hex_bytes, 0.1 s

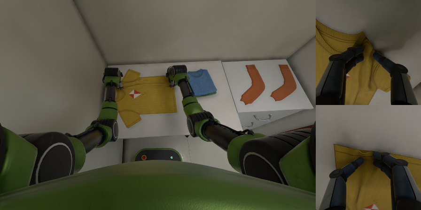R 98 859 561, 0 100 1, 34 1 -94, 20, tips 0 -19 146, 12 18 147, -12 18 147. L -277 859 541, 0 100 -1, -23 1 97, 20, tips 0 19 146, 12 -18 147, -12 -18 147. Base. Camera 1657, 0 91 40, 100 0 0

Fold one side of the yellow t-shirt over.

8057FF7FF7F97FC800FB58008517E08007C67E68007BF7E6800800800800800800FBE8007AB7DE8008447ED8008427EB800800800
